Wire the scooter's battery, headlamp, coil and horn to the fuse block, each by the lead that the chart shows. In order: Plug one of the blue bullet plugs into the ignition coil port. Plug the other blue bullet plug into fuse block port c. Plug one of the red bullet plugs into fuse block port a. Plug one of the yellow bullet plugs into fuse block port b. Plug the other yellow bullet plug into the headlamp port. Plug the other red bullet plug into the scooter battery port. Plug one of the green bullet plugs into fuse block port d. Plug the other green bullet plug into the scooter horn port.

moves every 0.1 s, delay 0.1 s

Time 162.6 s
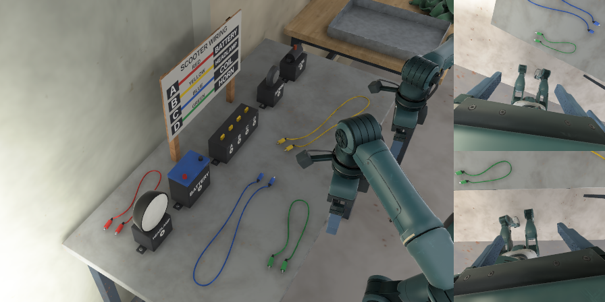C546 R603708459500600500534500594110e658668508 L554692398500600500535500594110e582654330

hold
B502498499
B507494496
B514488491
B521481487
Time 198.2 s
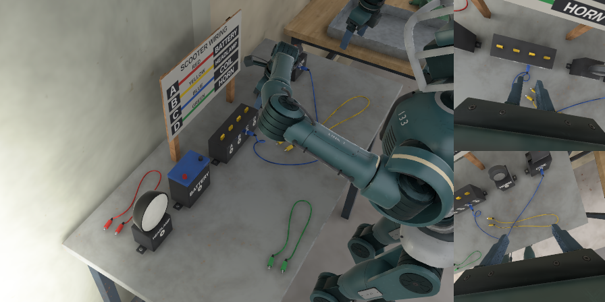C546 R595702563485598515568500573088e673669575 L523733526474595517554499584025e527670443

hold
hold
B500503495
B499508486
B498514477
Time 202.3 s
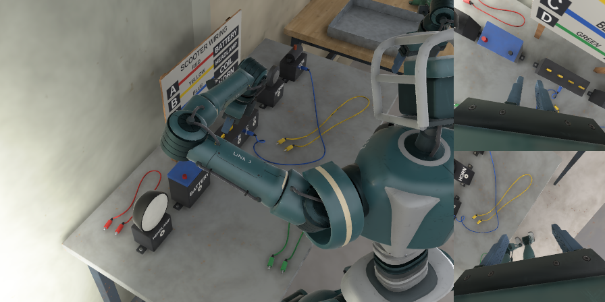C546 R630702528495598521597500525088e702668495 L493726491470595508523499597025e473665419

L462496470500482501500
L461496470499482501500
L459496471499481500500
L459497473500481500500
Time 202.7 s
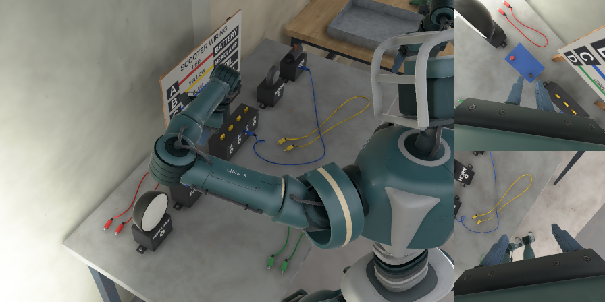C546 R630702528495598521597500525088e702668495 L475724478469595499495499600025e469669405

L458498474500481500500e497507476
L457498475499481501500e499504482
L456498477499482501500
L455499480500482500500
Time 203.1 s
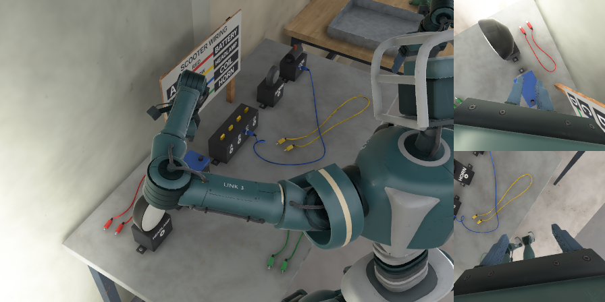C546 R630702528495598521597500525088e702669495 L456723467471595490466500594025e468672397

L453501482500481500500
L454503485500481501500
L455510487500481501500
L458518488500482501500
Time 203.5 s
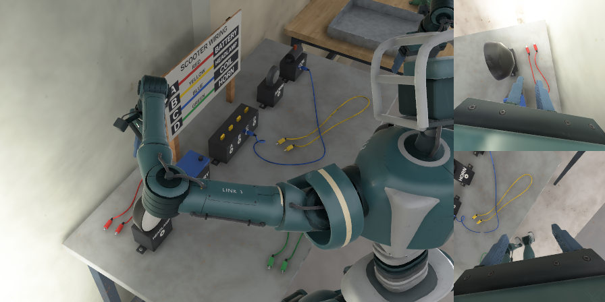C546 R630702528495598521597500525088e702669495 L435724459476595482440500580025e467674397

L462527488500482501500
L469535488500482501500e498508515
L475541489500481501500
L480544490500482501500
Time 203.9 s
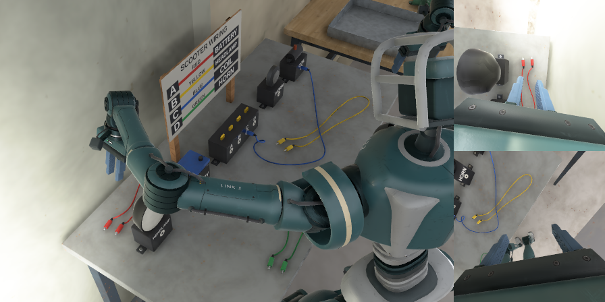C546 R630702528495598521597500525088e702669495 L420737454482595475420500560025e467679403

L484547490500483500500e498523516
L487547491500486500500
L491542492500492501500
L495534494
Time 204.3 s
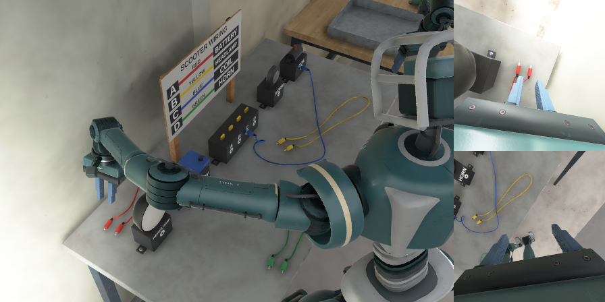C546 R630702528495598521597500525088e702669495 L413757449488595471408501539025e466688410

L497522496501500500500
L498513498
L499506499
hold
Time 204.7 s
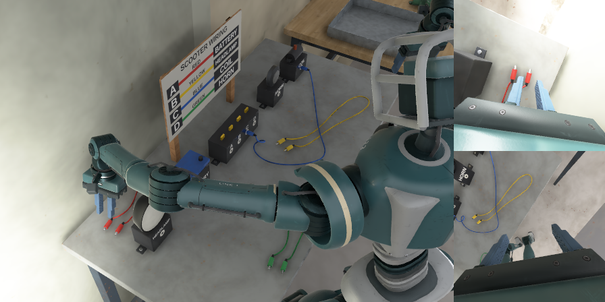C546 R630702528495598521597500525088e702669495 L411766448489595472408500538025e466691411

hold
L500500500
hold
L500502500
L500504500
L500506500500501501500
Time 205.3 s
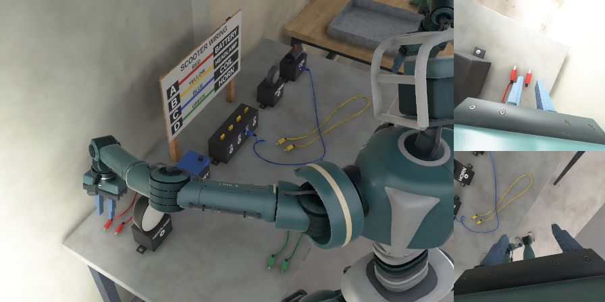C546 R630702528495598521597500525088e702668495 L411767448488595472408500539025e466692411

L500506500
L500505499
L500505500
L500505500
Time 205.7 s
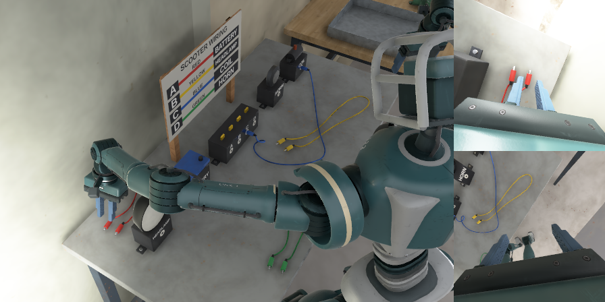C546 R630702528495598521597500525088e702668495 L411769447487595472408499539025e466693411

L500505500
L500505500
L500506500500501500500
L500506500
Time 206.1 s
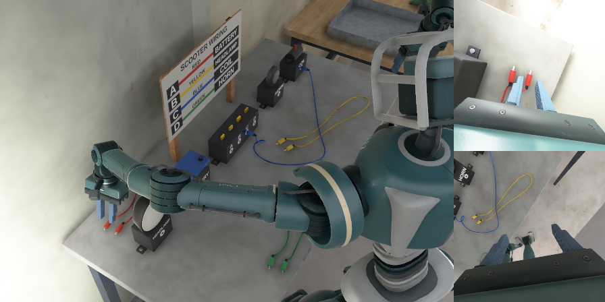C546 R630702528495598521597500525088e702668495 L411772447487595472408499540025e467694412

L500505500
L500505500
L500505500
L500505500
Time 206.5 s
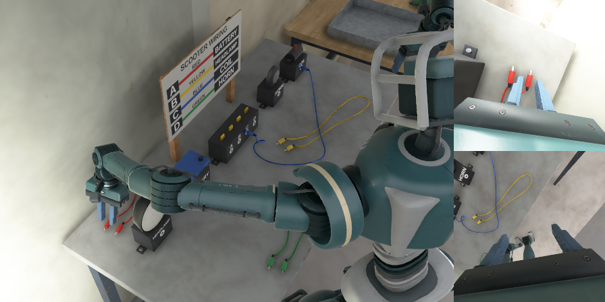C546 R630702528495598521597500525088e702668495 L411774447487595472408499540025e467695412

L500505500
L500505500
L500505500
L500505500
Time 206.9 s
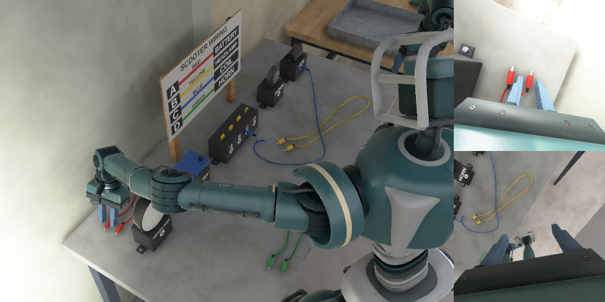C546 R630702528495598521597500525088e702668495 L411776447487595472408499540025e467696413

L501506500
L501506500
L500500500
hold
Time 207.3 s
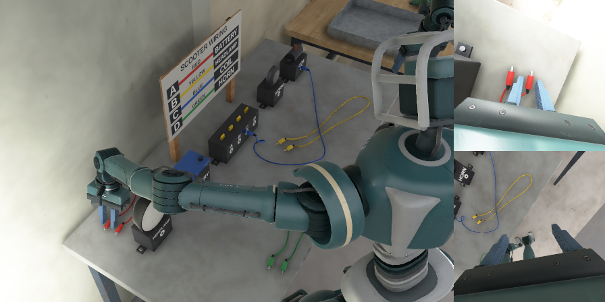C546 R631702528495598521597500525088e702669495 L411777447487595472408499540025e467697413

hold
hold
hold
hold
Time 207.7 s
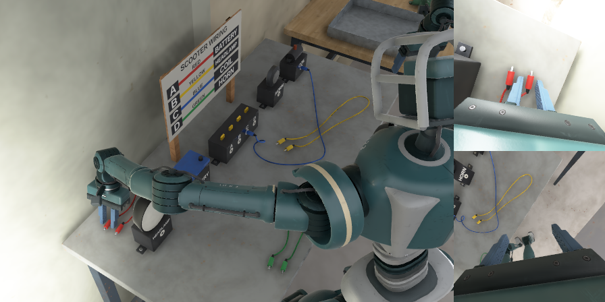C546 R630702528495598521597500525088e702669495 L411777447487595472408499540025e467697413

L500500501500500500475
hold
hold
hold
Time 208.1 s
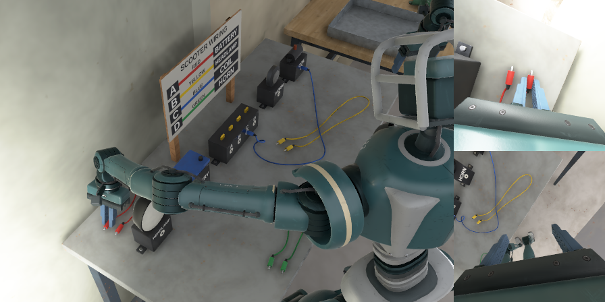C546 R630702528495598521597500525088e702668495 L411777448487595472408499540012e467697413

hold
hold
L501497500
L501489500
L500477500
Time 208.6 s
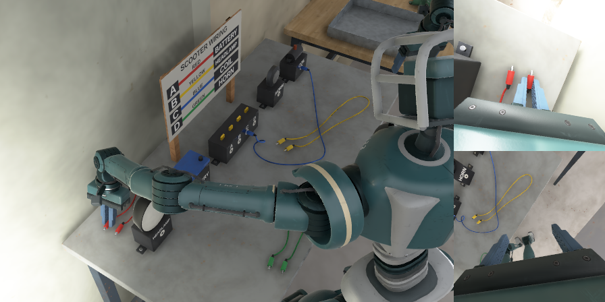C546 R630702528495598521597500525088e702668495 L412776448487595472408499540011e467695412

L501461500
L502451500
L501447500
L501447500
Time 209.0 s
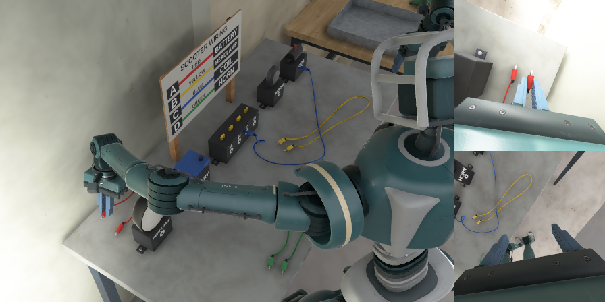C546 R630702528495598521597500525088e702668495 L412758448487595472408499540011e466687406

L502447501
L503450501499502499500
L505453502499508499500
L506459503499513500500
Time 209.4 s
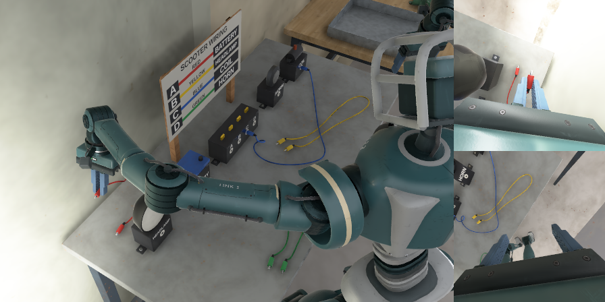C546 R630702528495598521597500525088e702668495 L413735448487595472410500543011e466680403

L508461504500516500500e503483489
L509462505500518500500e503485489
L511464505500519500500
L513465506499518499500
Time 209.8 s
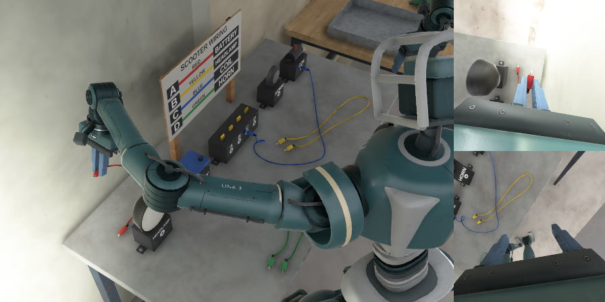C546 R630702528495598521597500525088e702668495 L417718450479595477424499565011e467674398

L514466507499518499500
L516465508500519500500
L517466508500518500500
L517466508500518500500
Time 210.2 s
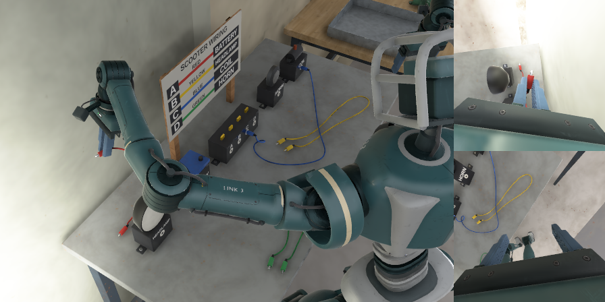C546 R630702528495598521597500525088e702668495 L424703453474595483445500584011e468670396

L517466509500518499500
L517466508500518499500
L516467508500518500500
L517467508500519500500e506483501
